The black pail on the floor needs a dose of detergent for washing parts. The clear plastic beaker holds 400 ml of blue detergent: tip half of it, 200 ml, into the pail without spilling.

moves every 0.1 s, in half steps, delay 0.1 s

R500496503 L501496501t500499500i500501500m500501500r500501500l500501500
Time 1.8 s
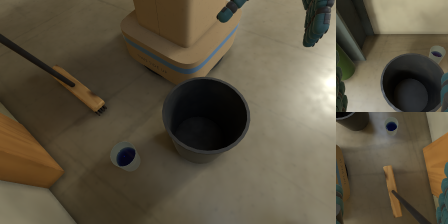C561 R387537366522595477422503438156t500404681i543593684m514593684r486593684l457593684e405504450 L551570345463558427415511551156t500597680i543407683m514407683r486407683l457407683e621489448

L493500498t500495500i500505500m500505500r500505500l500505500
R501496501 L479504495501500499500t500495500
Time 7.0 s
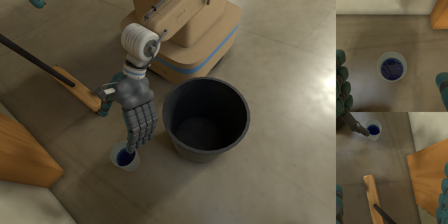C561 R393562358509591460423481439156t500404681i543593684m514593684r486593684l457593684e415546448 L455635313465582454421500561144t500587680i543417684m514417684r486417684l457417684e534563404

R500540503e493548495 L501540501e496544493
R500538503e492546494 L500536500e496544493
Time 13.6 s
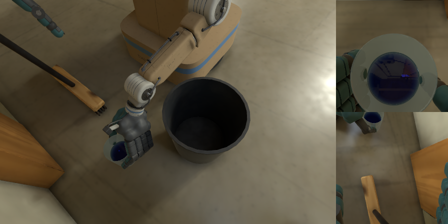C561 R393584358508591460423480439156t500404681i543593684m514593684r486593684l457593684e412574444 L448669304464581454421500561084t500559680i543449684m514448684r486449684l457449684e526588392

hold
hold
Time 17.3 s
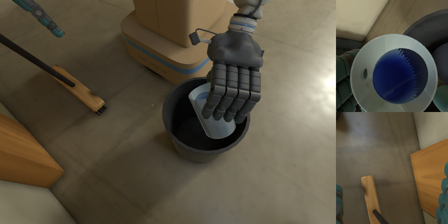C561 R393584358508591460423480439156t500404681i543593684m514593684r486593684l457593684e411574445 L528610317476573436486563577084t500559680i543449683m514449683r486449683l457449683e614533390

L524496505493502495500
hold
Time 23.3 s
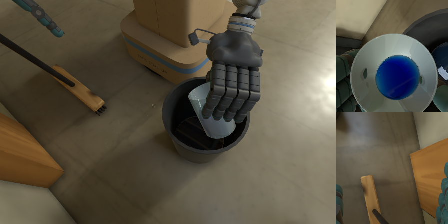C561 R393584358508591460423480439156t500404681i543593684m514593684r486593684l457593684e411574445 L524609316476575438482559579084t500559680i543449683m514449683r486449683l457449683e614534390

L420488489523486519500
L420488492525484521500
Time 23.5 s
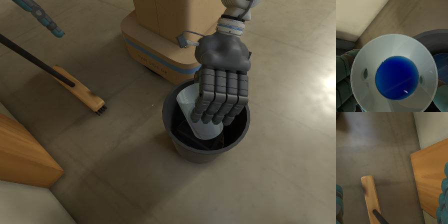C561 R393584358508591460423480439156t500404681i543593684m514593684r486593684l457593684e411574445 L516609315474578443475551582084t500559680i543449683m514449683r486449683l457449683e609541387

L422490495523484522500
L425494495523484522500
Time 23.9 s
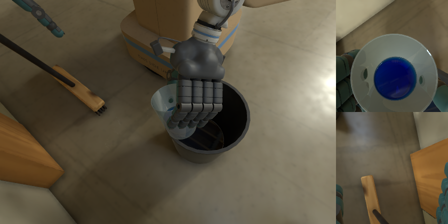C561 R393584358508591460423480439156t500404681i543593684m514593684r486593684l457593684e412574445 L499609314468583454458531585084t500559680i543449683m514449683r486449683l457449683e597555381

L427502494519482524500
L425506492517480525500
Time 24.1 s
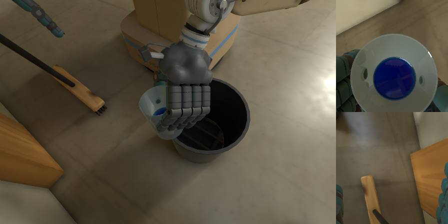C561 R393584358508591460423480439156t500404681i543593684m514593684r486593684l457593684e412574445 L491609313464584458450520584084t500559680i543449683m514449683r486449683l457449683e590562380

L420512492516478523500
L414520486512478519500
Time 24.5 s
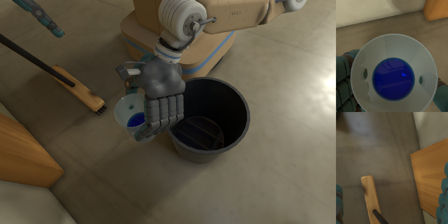C561 R393584358508591460423480439156t500404681i543593684m514593684r486593684l457593684e412574445 L473614310458582461435502576084t500559680i543449683m514449683r486449683l457449683e571576381

L421562485500484503500
L433576488497486500500
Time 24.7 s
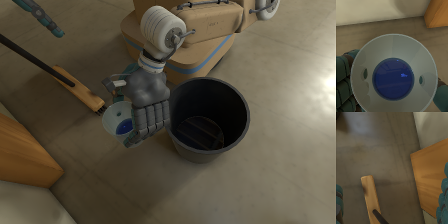C561 R393584358508591460423480439156t500404681i543593684m514593684r486593684l457593684e412574444 L464620308458581460430499571084t500559680i543449683m514449683r486449683l457449683e557583385

L445584490497486500500
L461592493497488500500
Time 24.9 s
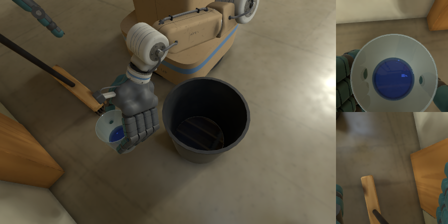C561 R393584358508591460423480439156t500404681i543593684m514593684r486593684l457593684e412574444 L457629306461582457426500567084t500559680i543449683m514449683r486449683l457449683e545587389

L469594493497490500500
L476598495497492500500
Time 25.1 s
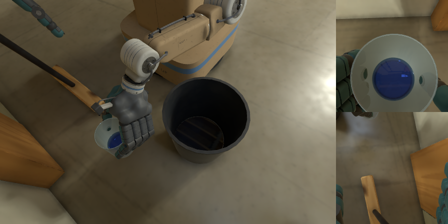C561 R393584358508591460423480439156t500404681i543593684m514593684r486593684l457593684e412574444 L452640305463582456423500564084t500559680i543449683m514449683r486449683l457449683e538588392

L483598496499494501500
L490600498
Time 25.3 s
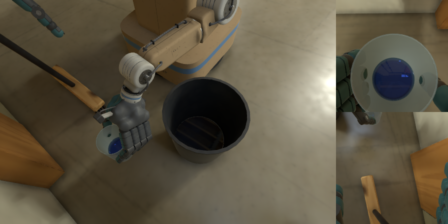C561 R393584358508591460423480439156t500404681i543593684m514593684r486593684l457593684e412574444 L449651304464582455422500562084t500559680i543449683m514449683r486449683l457449683e533589394

L496600498497498500500
L500598500
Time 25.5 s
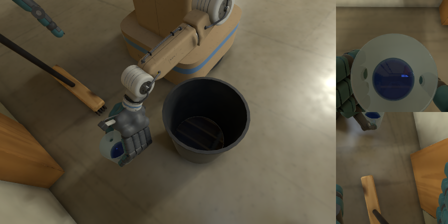C561 R393584358508591460423480439156t500404681i543593684m514593684r486593684l457593684e412574444 L448663304464581455421499561084t500559680i543449683m514449683r486449683l457449683e529589393

L504588502
L506570500
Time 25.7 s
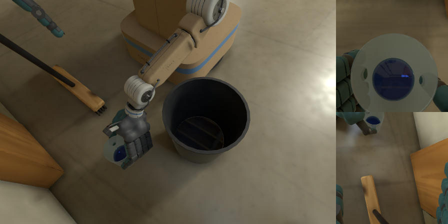C561 R393584358508591460423480439156t500404681i543593684m514593684r486593684l457593684e412574444 L447674304464581454421500561084t500559680i543449683m514449683r486449683l457449683e525588391

L506552500
L507536499
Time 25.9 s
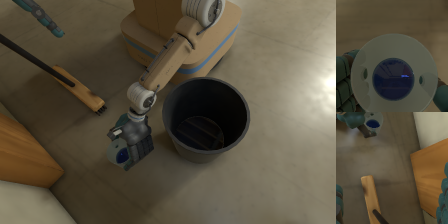C561 R393584358508591460423480439156t500404681i543593684m514593684r486593684l457593684e412574444 L447681304464581454421499561084t500559680i543449683m514449683r486449683l457449683e521587389

L508526500
L507510499
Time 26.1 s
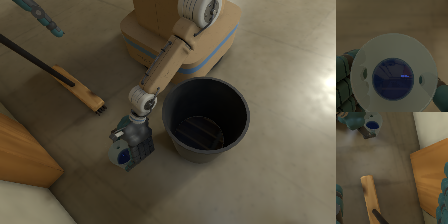C561 R393584358508591460423480439156t500404681i543593684m514593684r486593684l457593684e412574444 L447685304464581454421500561084t500559680i543449683m514449683r486449683l457449683e518586387

hold
hold
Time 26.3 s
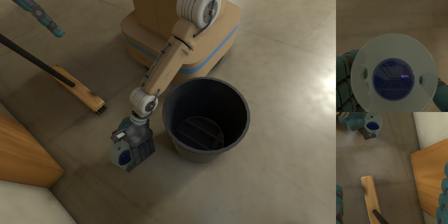C561 R393584358508591460423480439156t500404681i543593684m514593684r486593684l457593684e412574444 L448686304464581454421500561084t500559680i543449683m514449683r486449683l457449683e517585386

L503496500
hold
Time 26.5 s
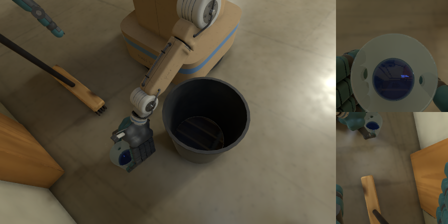C561 R393584358508591460423480439156t500404681i543593684m514593684r486593684l457593684e412574444 L448687304464581454421500561084t500559680i543449683m514449683r486449683l457449683e517585386

L503498500t500483499i500508499m500508499r500508499l500508499
Lt500494500i500503500m500503500r500503500l500503500
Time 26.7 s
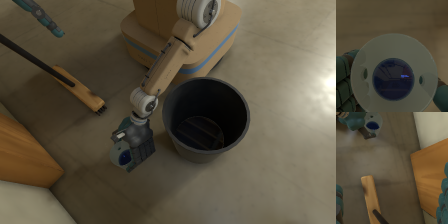C561 R393584358508591460423480439156t500404681i543593684m514593684r486593684l457593684e412574444 L448687304464581454421500561084t500559680i543449683m514449683r486449683l457449683e517585386

Lt500501500i500499500m500499500r500499500l500499500
Lt500501500i500498500m500498500r500498500l500498500
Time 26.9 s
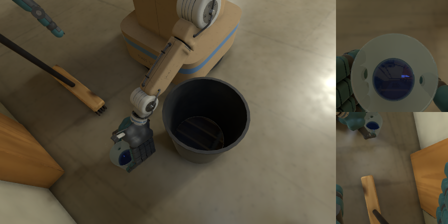C561 R393584358508591460423480439156t500404681i543593684m514593684r486593684l457593684e412574444 L448687304464581454421500561085t500560680i543449683m514449683r486449683l457449683e517585385

Lt500501500i500498500m500498500r500498500l500498500
Lt500502500i500497500m500497500r500497500l500497500
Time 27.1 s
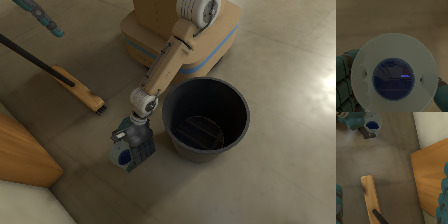C561 R393584358508591460423480439156t500404681i543593684m514593684r486593684l457593684e412574444 L448687304464581454421500561088t500562680i543447683m514447683r486447683l457447683e517585385

Lt500505500i500493500m500492500r500493500l500493500
Lt500511500i500487500m500486500r500487500l500487500
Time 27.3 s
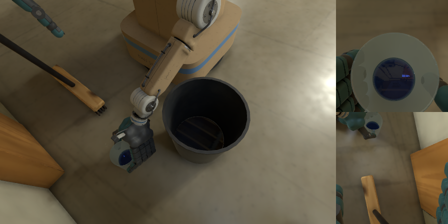C561 R393584358508591460423480439156t500404681i543593684m514593684r486593684l457593684e412574444 L448687304464581454421500561090t500562680i543446683m514446683r486446683l457446683e517585385

Lt500513500i500488500m500487500r500488500l500488500
Lt500507500m500491500
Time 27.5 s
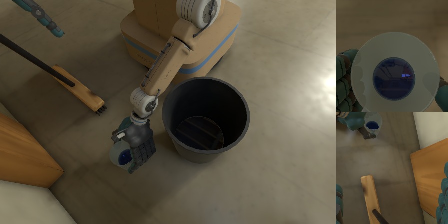C561 R393584358508591460423480439156t500404681i543593684m514593684r486593684l457593684e412574444 L448687304464581454421500561102t500567680i543439684m514439684r486439684l457439684e517585385

Lt500502500i500496500m500496500r500496500l500496500
hold
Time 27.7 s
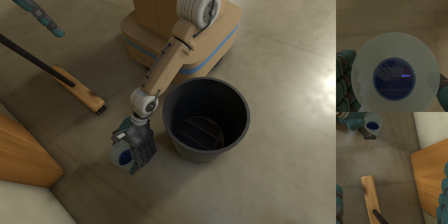C561 R393584358508591460423480439156t500404681i543593684m514593684r486593684l457593684e412574444 L448687304464581454421500561112t500572680i543434684m514434684r486434684l457434684e517585385

L500492503t500501500i500496500m500496500r500496500l500496500
L501482504
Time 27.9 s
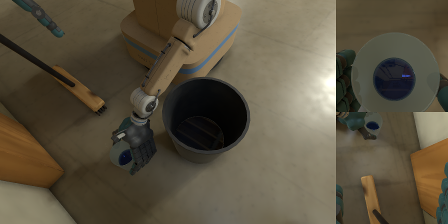C561 R393584358508591460423480439156t500404681i543593684m514593684r486593684l457593684e412574444 L448687304464581454421500561113t500572680i543433684m514433684r486433684l457433684e517585385

L504470507t500502500
L509450510t500504500i500496500m500496500r500496500l500496500
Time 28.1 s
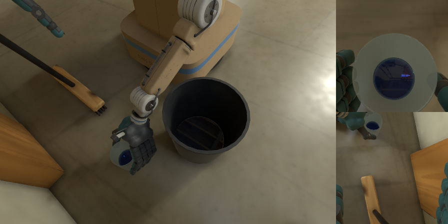C561 R393584358508591460423480439156t500404681i543593684m514593684r486593684l457593684e412574444 L448685304464581453421500561116t500572680i543431684m514431684r486431684l457431684e518586386

L512434516t500503500i500498500m500498500r500498500l500498500
L515420519t500506500i500495500m500495500r500495500l500495500
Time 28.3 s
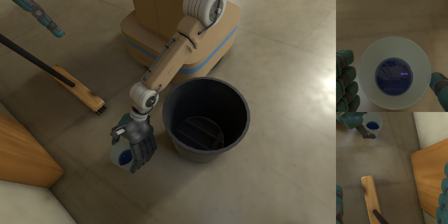C561 R393584358508591460423480439156t500404681i543593684m514593684r486593684l457593684e412574444 L450679306465581453421500561119t500574680i543429684m514429684r486429684l457429684e522587390

L515410522t500503500i500498500m500498500r500498500l500498500
L519406524t500507500i500493500m500493500r500493500l500493500
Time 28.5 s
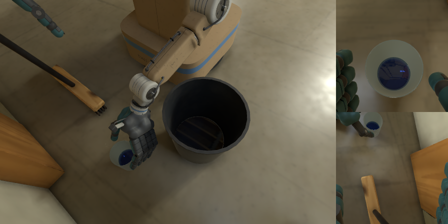C561 R393584358508591460423480439156t500404681i543593684m514593684r486593684l457593684e412574444 L451671308465581453421500561123t500576680i543427684m514427684r486427684l457427684e527589395

L519406526t500503500i500497500m500497500r500497500l500497500
L519408526t500507500i500493500m500493500r500493500l500493500
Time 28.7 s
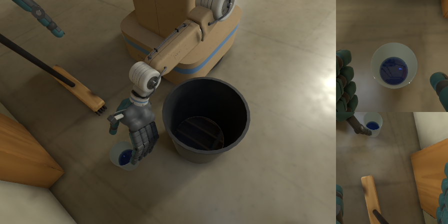C561 R393584358508591460423480439156t500404681i543593684m514593684r486593684l457593684e412574444 L453661311464581453421500561128t500578680i543425684m514425684r486425684l457425684e532590399

L519410526t500503500i500498500m500498500r500498500l500498500
L519418524t500507500i500493500m500493500r500493500l500493500
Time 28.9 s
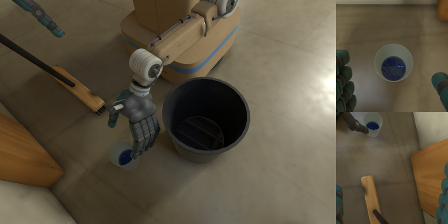C561 R393584358508591460423480439156t500404681i543593684m514593684r486593684l457593684e412574444 L455651313464581453421500561133t500581680i543422684m514422684r486422684l457422684e536591403

L515430519t500503500i500498500m500498500r500498500l500498500
L511446515t500507500i500493500m500493500r500493500l500493500
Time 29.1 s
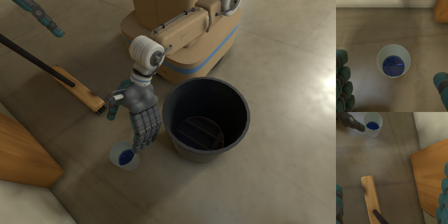C561 R393584358508591460423480439156t500404681i543593684m514593684r486593684l457593684e412574444 L457643316464581453421500561139t500584680i543419684m514419684r486419684l457419684e539591406

L507464510
L503480506
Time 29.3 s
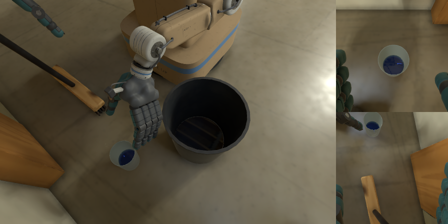C561 R393584358508591460423480439156t500404681i543593684m514593684r486593684l457593684e412574444 L458638318464581453421500561145t500587680i543416684m514416684r486416684l457416684e540591407

hold
hold
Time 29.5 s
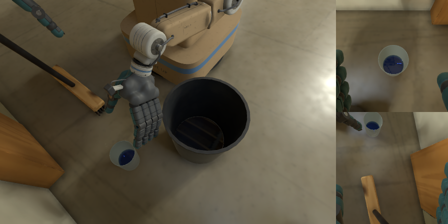C561 R393584358508591460423480439156t500404681i543593684m514593684r486593684l457593684e412574444 L459637318464581454421500561150t500589680i543413684m514413684r486413684l457413684e540591408

hold
hold
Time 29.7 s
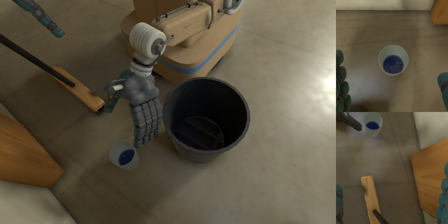C561 R393584358508591460423480439156t500404681i543593684m514593684r486593684l457593684e412574444 L459637318464581454421500561151t500590680i543413684m514413684r486413684l457413684e540591408

hold
hold
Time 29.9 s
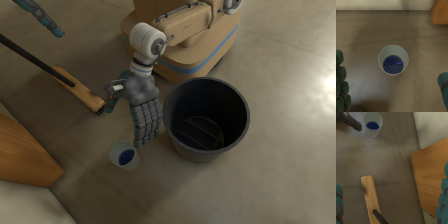C561 R393584358508591460423480439156t500404681i543593684m514593684r486593684l457593684e412574444 L459637318464581454421500561151t500590680i543413684m514413684r486413684l457413684e540591408

hold
hold
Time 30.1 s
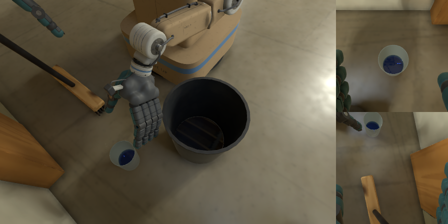C561 R393584358508591460423480439156t500404681i543593684m514593684r486593684l457593684e412574444 L459637318464581454421500561151t500590680i543413684m514413684r486413684l457413684e540591407

hold
hold
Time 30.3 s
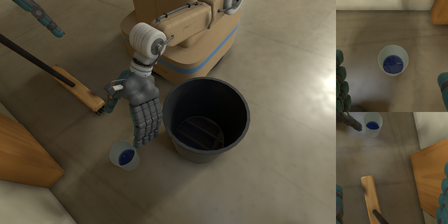C561 R393584358508591460423480439156t500404681i543593684m514593684r486593684l457593684e412574444 L459637318464581454421500561151t500590680i543413684m514413684r486413684l457413684e540591407

hold
hold
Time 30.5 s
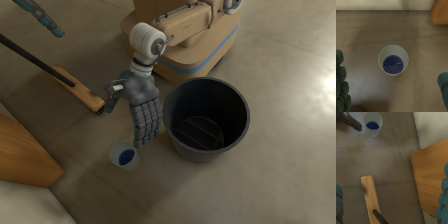C561 R393584358508591460423480439156t500404681i543593684m514593684r486593684l457593684e412574444 L459637318464581454421500561151t500590680i543413684m514413684r486413684l457413684e540591407

hold
hold
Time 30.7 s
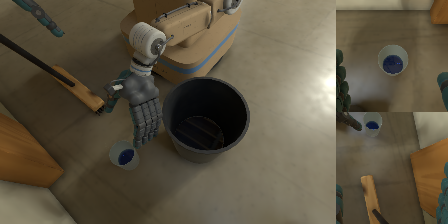C561 R393584358508591460423480439156t500404681i543593684m514593684r486593684l457593684e412574444 L459637318464581454421500561151t500590680i543413684m514413684r486413684l457413684e540591407

hold
hold
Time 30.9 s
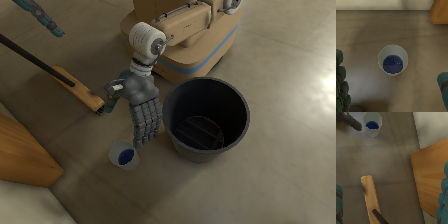C561 R393584358508591460423480439156t500404681i543593684m514593684r486593684l457593684e412574444 L459637318464581454421500561151t500590680i543413684m514413684r486413684l457413684e540591407

done
